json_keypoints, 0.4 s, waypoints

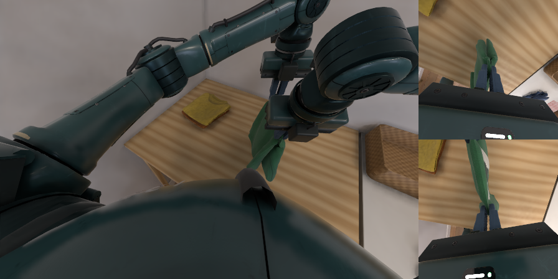R 351 -97 1020, 35 -5 -94, 8 -99 8, 7. L 496 -86 1019, 0 -10 -100, 9 -99 10, 7. Base. Head 14 53. Camera 101 18 1277, 59 15 -79, 25 -97 0
{"right": {"points": [309.5, -91.1, 1132.2, 350.0, -84.0, 1018.7, 352.1, -110.5, 1020.9]}, "left": {"points": [495.5, -74.7, 1138.3, 496.8, -99.8, 1020.2, 494.4, -72.7, 1017.6]}, "base": [0.0, 0.0, 0.000], "head": [0.248, 0.919]}

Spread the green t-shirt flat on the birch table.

{"right": {"points": [303.8, -91.7, 1126.5, 344.5, -83.2, 1013.1, 344.9, -110.4, 1014.5]}, "left": {"points": [492.3, -88.1, 1130.6, 492.1, -108.7, 1011.7, 491.5, -82.2, 1010.0]}, "base": [0.1, 0.1, 0.000]}
